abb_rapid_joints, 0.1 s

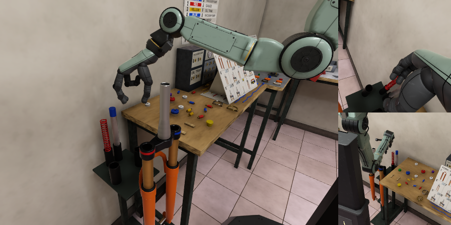R joints -2 11 95 15 -72 -19, 631 91 371, -3 6 -100, 93 37 -1, 46, tips 20 24 148, 31 89 150, 8 89 150, -13 48 79. Torso joints 841. Base. Camera 300 551 622, 35 -80 -48, -91 -42 3
MoveAbsJ [-1.8,10.8,95.0,15.3,-72.4,-18.5], vmax, fine, tool0;
g_MoveTo 46.0;
Set_thumb [19.7,23.7,148.4];
Set_index [30.8,88.5,149.8];
Set_middle [8.5,88.9,150.0];
Set_ring [-13.4,48.4,79.4];
Set_torso [840.6];
Set_base [0.0,0.0,0.0];

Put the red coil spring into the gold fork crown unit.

MoveAbsJ [-4.9,15.4,85.4,8.9,-64.4,-22.4], vmax, fine, tool0;
g_MoveTo 46.2;
Set_thumb [19.9,24.0,148.3];
Set_index [30.7,87.9,149.6];
Set_middle [8.5,89.0,150.0];
Set_ring [-13.4,48.4,79.5];
